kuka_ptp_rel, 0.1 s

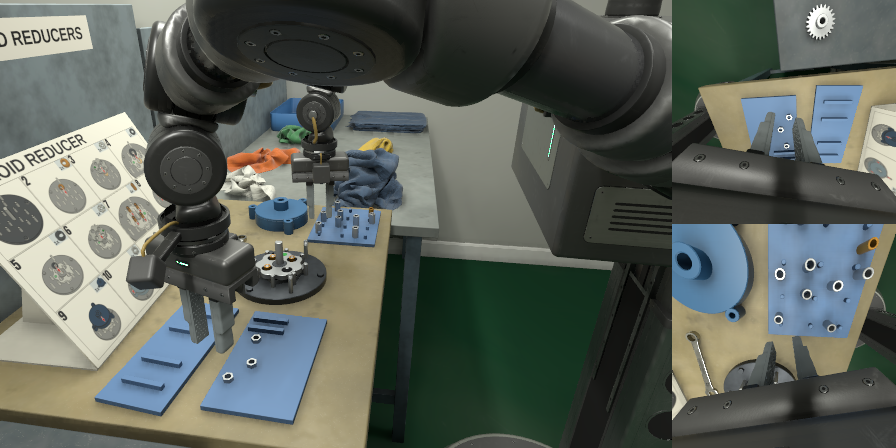R joints 111 14 -124 107 -57 11 72, 499 -133 921, 0 0 -100, -95 -31 0, 25. L joints 117 40 -126 105 -67 15 45, 520 330 967, 0 0 -100, 96 -29 0, 26. Torso joints 721. Base. Camera 300 713 1306, 17 -89 -43, -98 -19 0

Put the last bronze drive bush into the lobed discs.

R: PTP_REL {A1 1.00, A2 2.93, A3 -1.19, A4 4.41, A5 0.43, A6 -1.82, A7 0.59}
L: PTP_REL {A1 0.04, A2 0.07, A3 -0.01, A4 0.04, A5 -0.01, A6 0.00, A7 -0.03}
